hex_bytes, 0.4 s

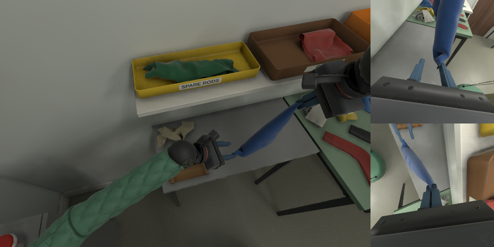R 305 377 290, -8 94 34, -22 -35 91, 2. L 148 603 253, 82 50 27, 28 5 -96, 38. Base. Camera 748, -2 85 52, 100 3 0

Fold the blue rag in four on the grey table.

804801800800800800FFF7F37DF72280487F7F3A6D800800800
